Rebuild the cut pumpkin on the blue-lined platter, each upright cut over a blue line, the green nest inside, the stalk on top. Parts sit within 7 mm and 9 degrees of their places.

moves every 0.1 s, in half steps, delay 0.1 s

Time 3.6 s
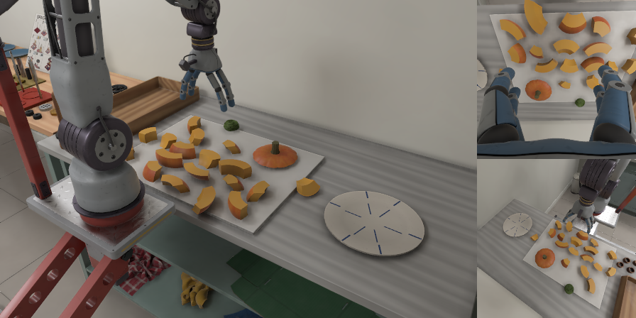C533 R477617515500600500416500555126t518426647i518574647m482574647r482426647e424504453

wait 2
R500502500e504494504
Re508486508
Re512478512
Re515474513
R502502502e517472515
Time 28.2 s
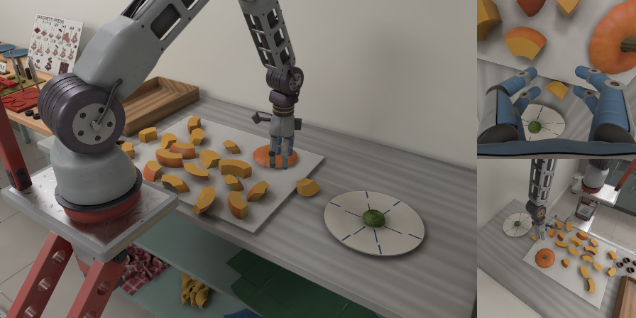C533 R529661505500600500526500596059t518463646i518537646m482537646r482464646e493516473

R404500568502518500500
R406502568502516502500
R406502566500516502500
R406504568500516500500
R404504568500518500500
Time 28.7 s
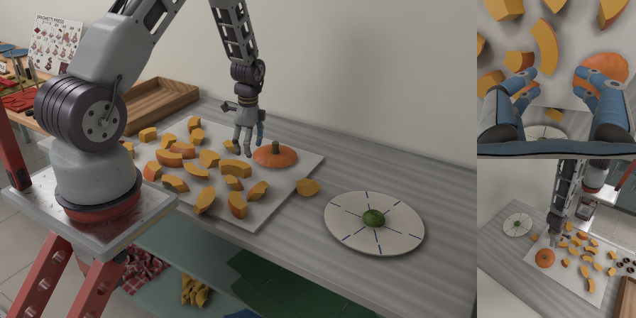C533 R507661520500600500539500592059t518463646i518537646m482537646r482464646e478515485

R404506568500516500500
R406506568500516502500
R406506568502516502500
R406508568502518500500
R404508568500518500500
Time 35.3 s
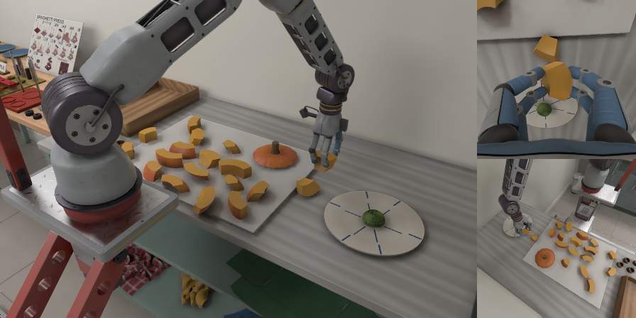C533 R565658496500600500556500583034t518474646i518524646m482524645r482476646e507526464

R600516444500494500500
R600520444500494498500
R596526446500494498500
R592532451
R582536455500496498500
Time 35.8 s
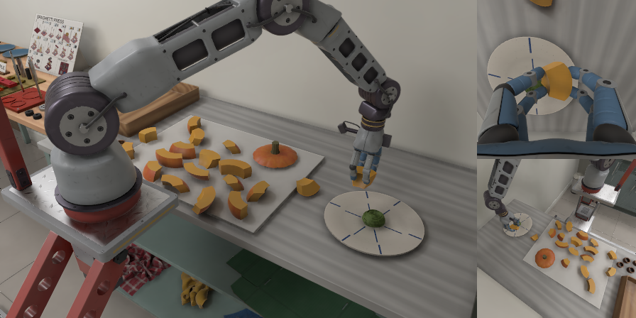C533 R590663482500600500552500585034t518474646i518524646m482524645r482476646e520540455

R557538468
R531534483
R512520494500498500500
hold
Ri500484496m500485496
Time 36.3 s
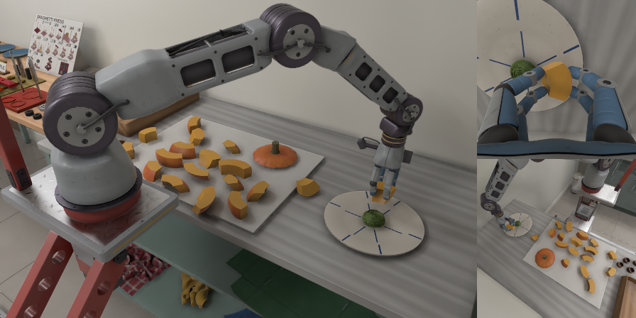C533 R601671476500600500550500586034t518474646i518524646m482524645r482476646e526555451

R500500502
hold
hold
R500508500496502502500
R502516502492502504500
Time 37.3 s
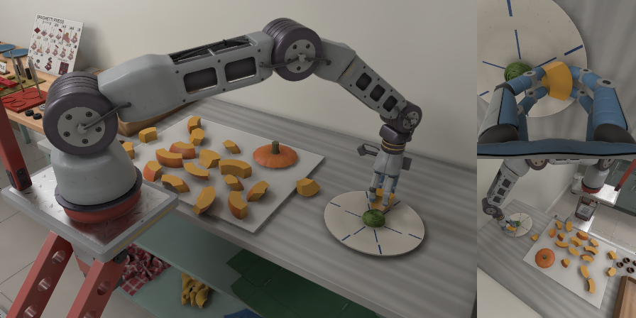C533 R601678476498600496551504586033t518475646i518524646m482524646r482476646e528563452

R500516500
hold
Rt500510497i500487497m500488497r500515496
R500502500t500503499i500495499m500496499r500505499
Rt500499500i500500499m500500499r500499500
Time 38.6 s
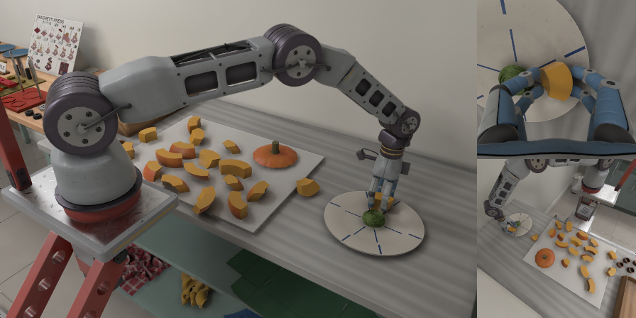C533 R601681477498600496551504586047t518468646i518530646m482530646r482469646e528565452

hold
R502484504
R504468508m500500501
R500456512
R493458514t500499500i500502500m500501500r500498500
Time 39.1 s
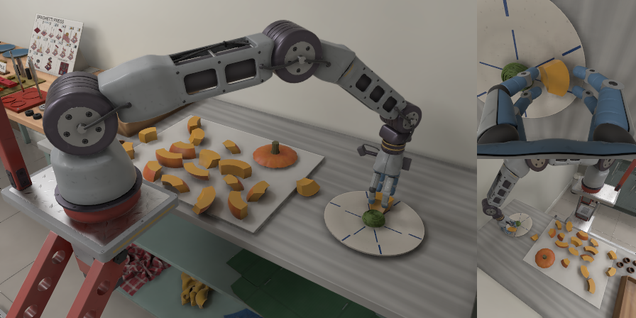C533 R602677477498600497551504586053t518465646i518534646m482535646r482466646e528564452

R471454525m500501500
R445452534500502500500t500498500i500503500m500502500
R422456545m500502500r500498500
R408464547500504500500
R400474552500504500500
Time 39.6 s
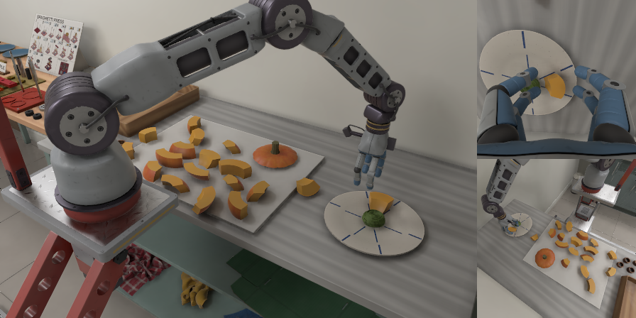C533 R589665486498600497552504585057t518464646i518537646m482536646r482464646e522548456

R398476550500504500500
R396484552500504502500
R396486552502504502500
R396490552502504500500
R396492550500504500500
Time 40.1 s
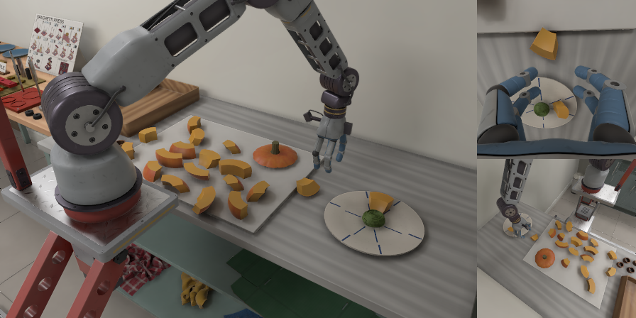C533 R563660499499600498555503583058t518463646i518537646m482537646r482463646e509530465

R396494550500504500500
R396496550502504500500
R396498550502504500500
R396502550
R396502550500504502500
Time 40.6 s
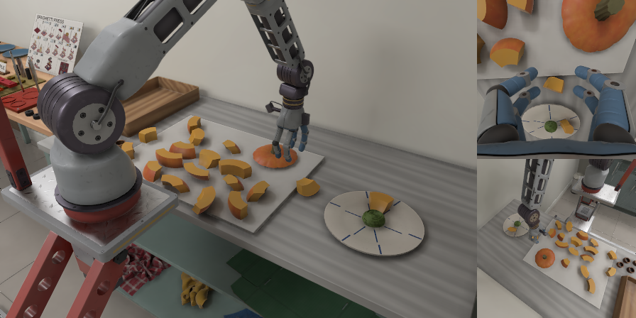C533 R538659510500600498558502581058t518463646i518537646m482537646r482463646e496520474

R396504550
R396506548502504500500
R394508548502504500500
R394510548502504500500
R396514550500504500500
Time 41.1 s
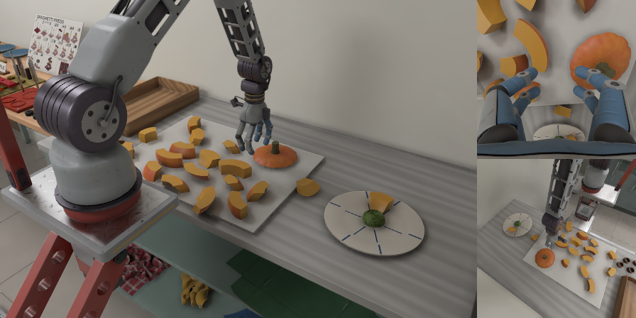C533 R509661524500600499561501579058t518463646i518537646m482537646r482463646e481516484

R398516550500504500500
R398520548500504500500
R402528546502504500500
R411532541502504500500
R439534528
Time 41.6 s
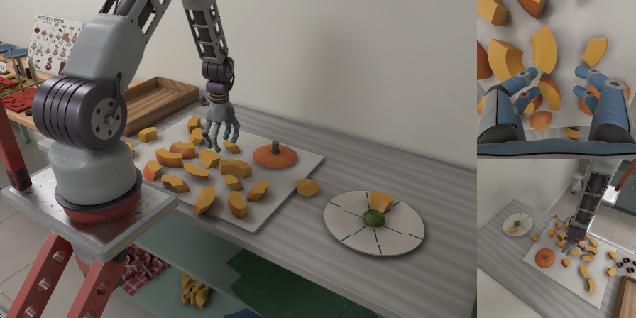C533 R483666536500600499564500577058t518463646i518537646m482537646r482463646e466518495

R465530515
R486520507
hold
hold
hold
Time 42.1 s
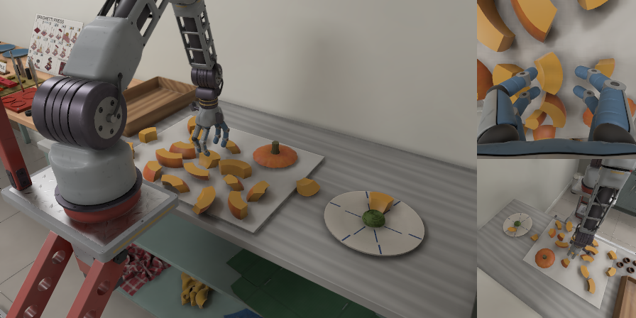C533 R476671539500600500564500576058t518463646i518537646m482537646r482463646e461523501

R498514494
R494528490t500501500i500499500m500498500r500501500
R492536488t500504500i500495500m500495500r500505500
R494534492
R496522496t500504500i500495500m500495500r500505500
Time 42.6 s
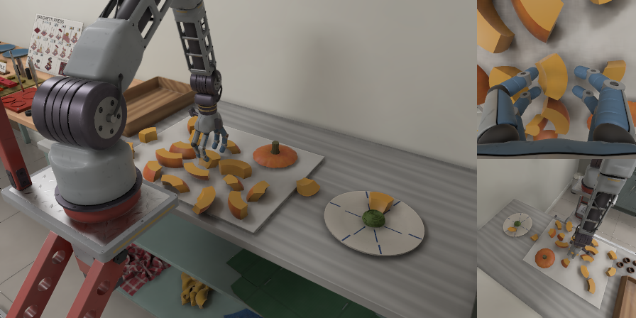C533 R475677537500600500564500576053t518466646i518535646m482534647r482465646e461526502

Rt500504500i500495500m500495500r500505500
Rt500504500m500495500
Rt500504500i500496500m500495500r500504500
Rt500504500i500496500m500495500r500504500
Rt500504500i500496500m500495500r500504500
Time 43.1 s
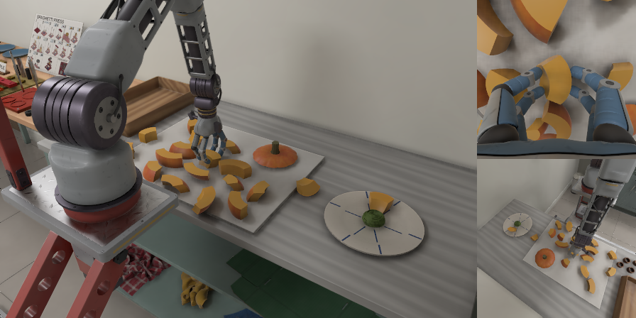C533 R474678537500600500564500576041t518472646i518528646m482527647r482471646e461528504

Rt500504500i500496500m500500499r500499500
Rt500502499i500496499m500495498r500504499
Rt500507498i500488497m500487496r500512497
Rt500512496i500481494m500480494r500520494
R500498500t500513496i500481494m500480494r500521494
R500484500i500483495m500482495
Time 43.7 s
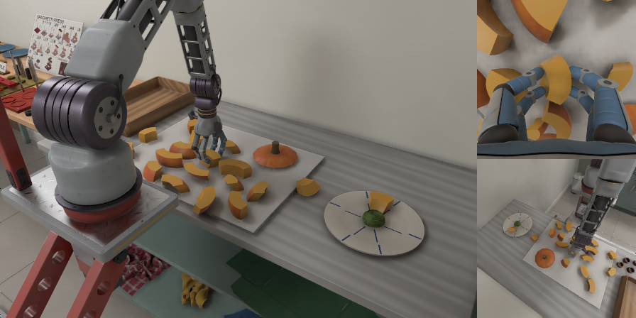C533 R474678537500600500564500576036t518473646i518525646m482525646r482473646e462528504

R502466498t500513496i500485495
R510442494502498500500m500484495
R524428487500492500500
R551428470500482500500
R576438457500474500500
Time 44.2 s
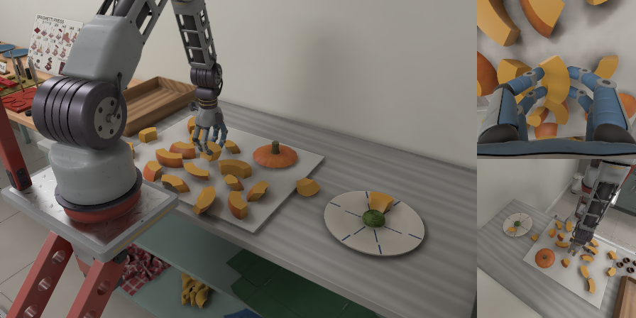C533 R476668535500600500563500578032t518474646i518522645m482523645r482475646e461519498

R594452446500472500500
R598464446500470500500
R602476444498470500500
R604480442498470500500
R604486442500470500500
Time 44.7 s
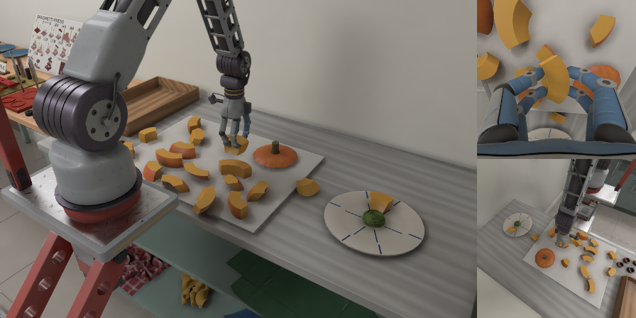C533 R497657524500600501544499590032t518474646i518522645m482523645r482475646e473511484

R604490442500470500500
R604496442500470500500
R604498442500470498500
R604500440500470498500
R604502442500468498500
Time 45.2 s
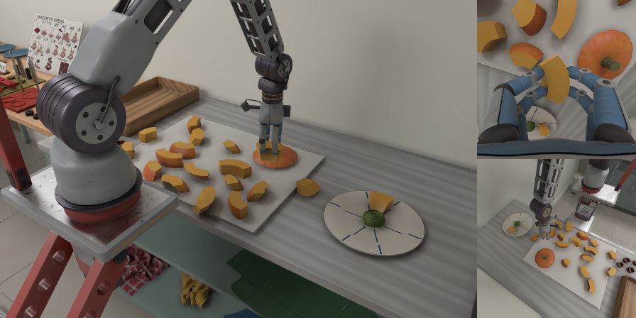C533 R526654508499600501516500599032t518474646i518522645m482523645r482475646e488512472

R604506442500470500500
R604510442498470500500
R604514442498470498500
R602516442500470498500
R602522444500470500500
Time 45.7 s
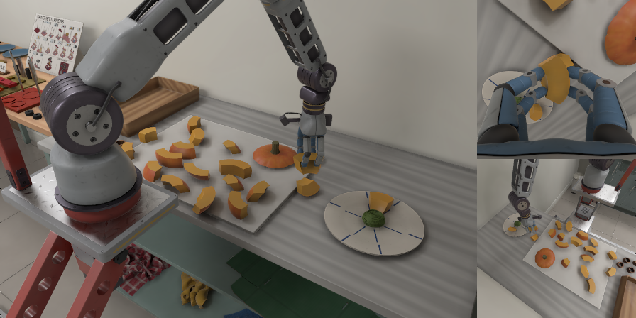C533 R553656493500600500489500599032t518474646i518522645m482523645r482475646e503519462

R600528444500470500500
R594538448500470498500
R584542453500474498500
R557544468500480498500t501513496i500487497
R531538483500488498500
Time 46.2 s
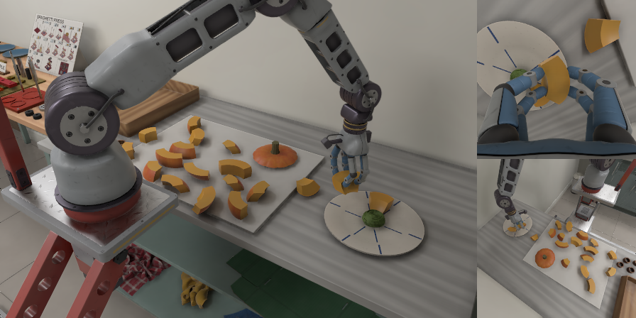C533 R578664480499600500464500593032t518474646i518522645m482523645r482475646e517533454

R510522496
hold
R498500500500500500500
R500500500
hold
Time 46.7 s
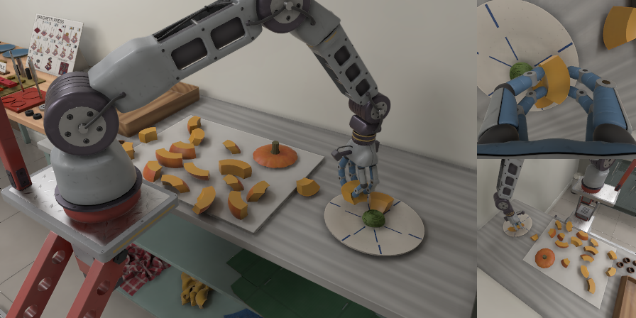C533 R582670478500600500459500591032t518475646i518523646m482523646r482475646e520539453

hold
R500504502494502496500
R500510504488502492500
R502522506488502492500
R506530504492502494500
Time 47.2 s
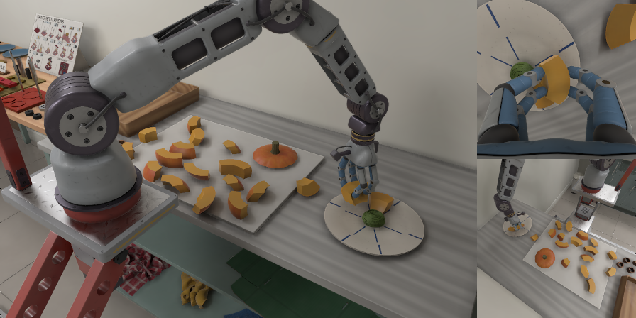C533 R582670478502600497460503591032t518475646i518523646m482523646r482475646e519539455

R510534502
R510532502498500498500
R508528498
R504520500
hold
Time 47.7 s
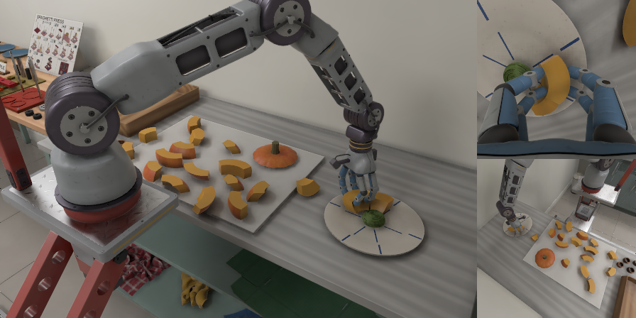C533 R584678478505600492460509591032t518475646i518523646m482523646r482475646e521547457

R500504500t500509497i500489497m500488497r500515495
Rt500503499i500496499m500496499r500505499
Rt500499500i500499500m500499500r500499500
R500502500500500502500i500500499m500500499
Rt500499500i500500499r500499500
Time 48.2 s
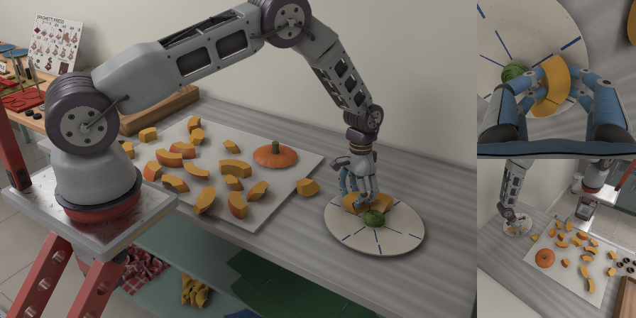C533 R584679478505600492461510591034t518474646i518524646m482524646r482474646e521547457

Rt500499500i500501500m500500499r500499500
Rt500497500i500502500m500502500r500497500
Rt500493500i500509500m500509500r500493500
Rt500492501m500510501r500492501
Rt500496501i500506501m500507501r500495501
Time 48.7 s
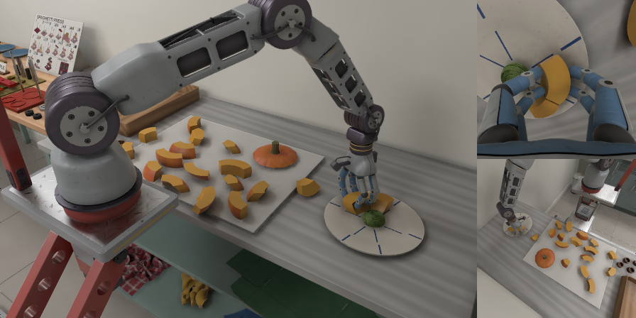C533 R584680478505600492461510591042t518470646i518528646m482527646r482470646e522548457

Rr500498500
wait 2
R498486504
R496470508
R492460512500502500500
R488462512500504500500t500499500i500501500m500501500r500499500
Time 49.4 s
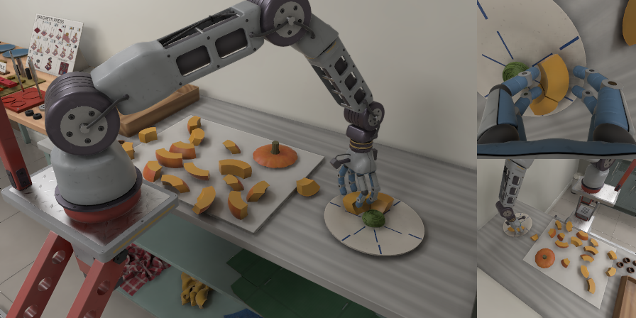C533 R584677479505600492461509591052t518466647i518534647m482534647r482466646e521546457

R481468515502516502500
R475478515502526506500i500502500
R473488515502534506500t500499500i500502500m500501500r500499500
R476492513502538506500t500499500m500501500
R476494511504538506500t500498500i500502500m500502500r500498500
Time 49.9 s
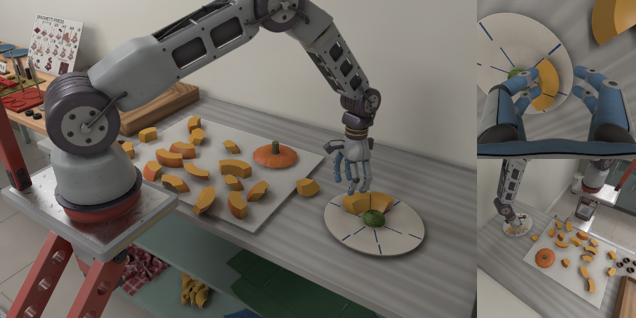C533 R579670482501600493476507597054t518465647i518535647m482535647r482465646e518540459

R476496513504538506500
R476496513504538506500t500497500i500503500m500503500r500497500
R476498513504538506500t500499500i500501500m500502500r500498500
R476498511506538504500t500497500i500503500m500503500r500497500
R476498511506538504500t500499500i500502500m500502500r500498500
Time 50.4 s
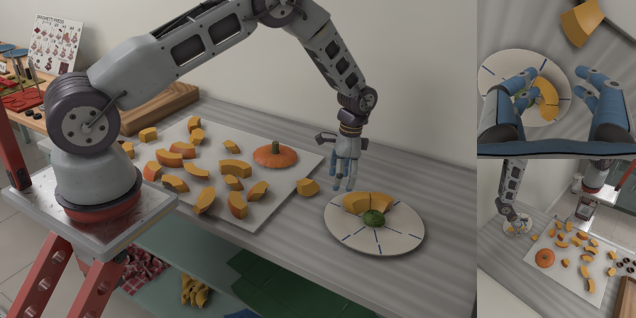C533 R572669486494600497510504599060t518462647i518538647m482538647r482462646e517538459

R476500511506538504500t500497500i500503500m500503500r500497500
R476502511506538504500t500499500m500501500r500498500
R474502511506538504500t500497500i500503500m500503500r500497500
R476500511506538504500t500499500i500502500m500502500r500499500
R474502511506536502500t500497500i500503500m500503500r500498500
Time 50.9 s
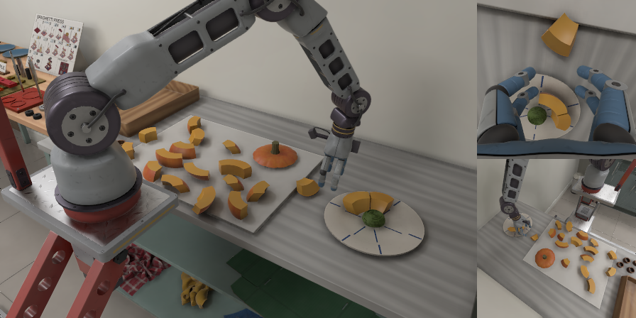C533 R566669489491600505542499591065t518460647i518541647m482540647r482459646e515535459

R474502511508536502500t500498500i500501500
R474504511508538502500t500497500i500502500m500503500r500497500
R476504511506538502500i500502500m500502500
R474504511506538500500
R476504511506536500500
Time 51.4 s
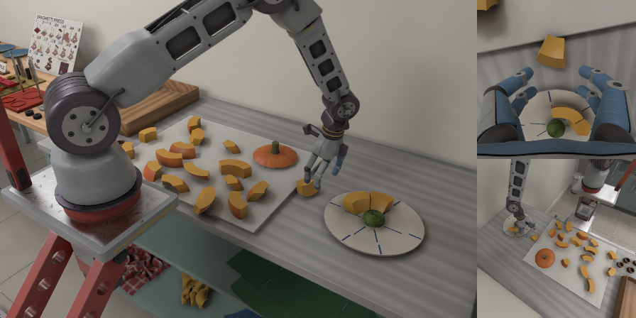C533 R560669492493599513570496571071t518456647i518543647m482544647r482457646e513531458

R478506511506530500500
R480508511504522500500
hold
R496502502502504500500
hold
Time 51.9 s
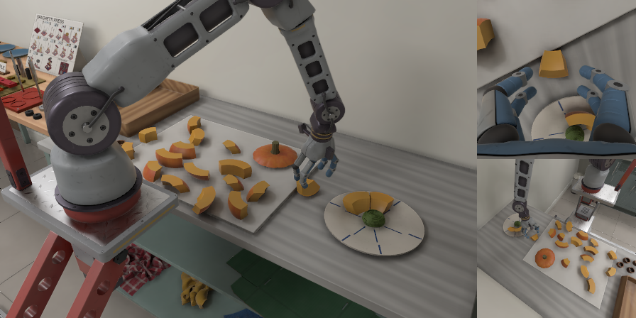C533 R555671494497598518584493553073t518456647i518544647m482544647r482456646e511529460

hold
R498512498
R496526496500500502500
R496540496
R498546496t500502500i500498500m500498500r500502500
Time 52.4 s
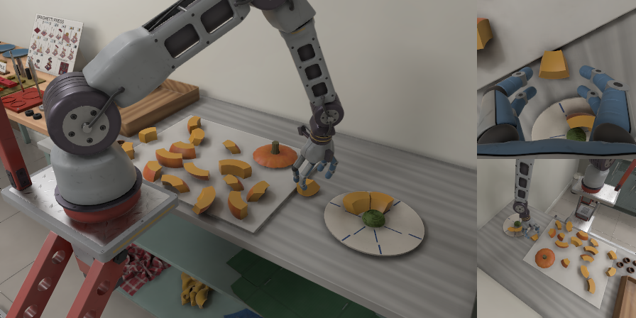C533 R554673494497598519585493553073t518456647i518544647m482544647r482456646e512530460

R500544498t500505500i500495500m500495500r500506500
R500536500t500508500i500492500m500491500r500509500
R500520502t500510500i500490500m500489500r500511500
R500508500t500511500i500489500m500489500r500510500
Rt500504499i500494499m500495499r500505499
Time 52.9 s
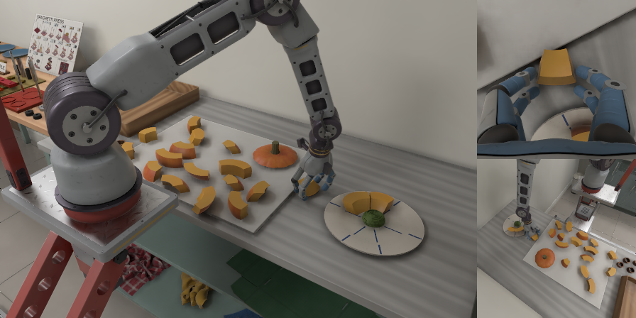C533 R554683493496598519585493553058t518464647i518537647m482536647r482464646e516538461

Rt500508498i500487498m500488498r500512498
Rt500513497i500480495m500483496r500518496
Rt500514497i500479495m500483496r500517496
Rt500517496i500477494m500487496r500513496
Rt500515497i500480495m500495499r500504499
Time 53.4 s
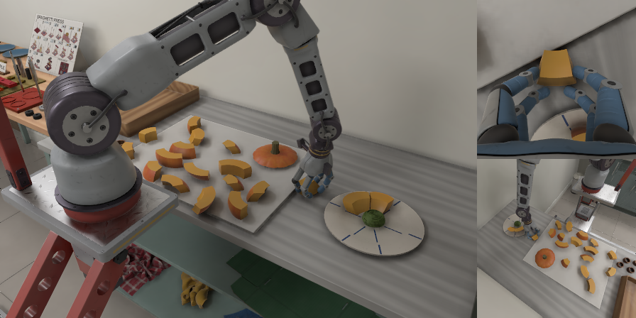C533 R554683493496598519585493553049t518468646i518532647m482520644r482481644e516538461

Rt500512498i500484497m500503502r500497502
Rt500509498i500488498m500508503r500492503
R500498500t500507499i500491499m500511503r500490503
R500484500t500506499i500492499m500510502r500491502
R500470500t500505500i500493499r500493502
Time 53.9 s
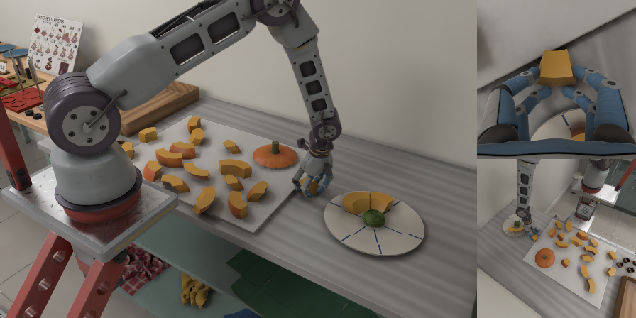C533 R554683493496598519585493553049t518468647i518533647m482519644r482482644e516538461

R502458496t500505499
R504458490498504500500t500507499i500489498m500499500r500501500
R513456477492514496500t500508498m500497499r500503499
R521460465486522495500
R524468455482528495500
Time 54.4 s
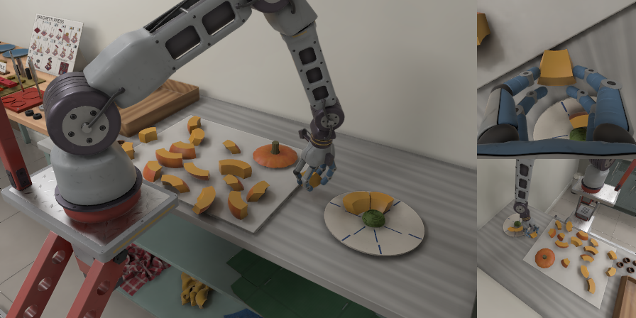C533 R555673491498599517587493550049t518468647i518533647m482524645r482477645e513530459

R526476453480532495500
R526484453478534495500t500507499m500500501
R528486453476534495500i500490498m500501501
R528490451476534497500r500499501
R530492451478532497500t500506499
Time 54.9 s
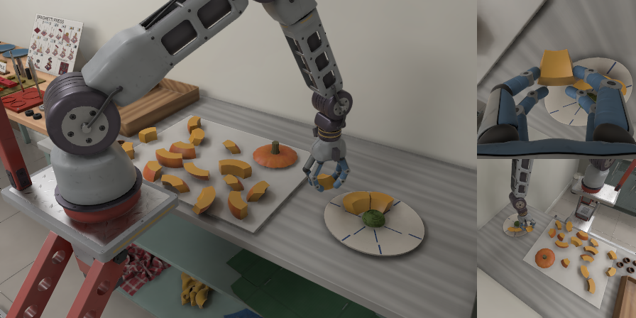C533 R562667479505600499597496525049t518468647i518533647m482523645r482478645e511526457

R530494451478532499500i500491498m500501500
R530496451476534499500m500502500r500499500
R530498451476534501500t500505499i500492498r500498500
R530500451478532503500i500492499
R530502451478532503500t500506499i500491499r500499500
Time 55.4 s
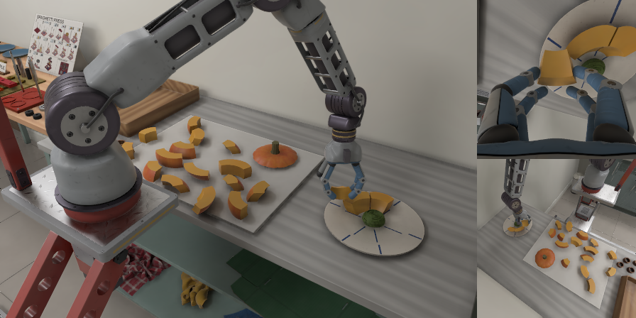C533 R570666466502598478600497497049t518468647i518533647m482524646r482476646e514530455

R530502451478532505500t500507498i500489498m500498499r500502499
R530504451478532507500t500508498i500488497m500497499r500504499
R532506451480532507500
R530508453480532509500m500498500
R530508453480532509500i500488498
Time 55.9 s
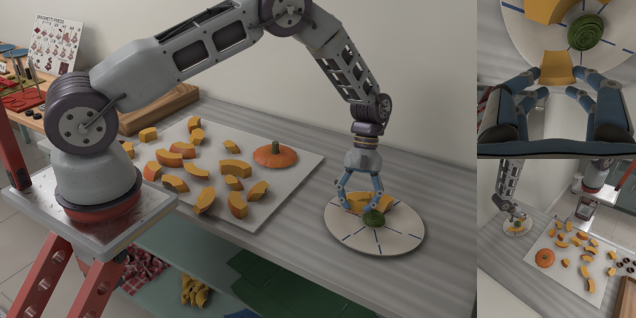C533 R577667453489592462595499469049t518468647i518533647m482523645r482478645e521542453

R524508459484524509500
R519506469490516506500
R509504482496508502500t500507499i500489498m500501500r500499500
Ri500490498
Rm500502501r500498501
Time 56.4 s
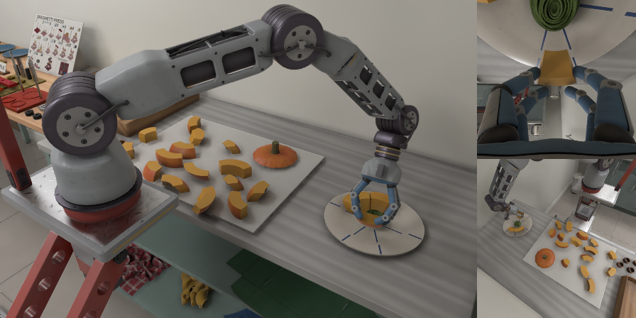C533 R583668443475586455588500452049t518468647i518533647m482522645r482479645e527555449

hold
Rr500499500
R500510502i500491499
R498520502498500500500t500506499
R498530502
R500530500
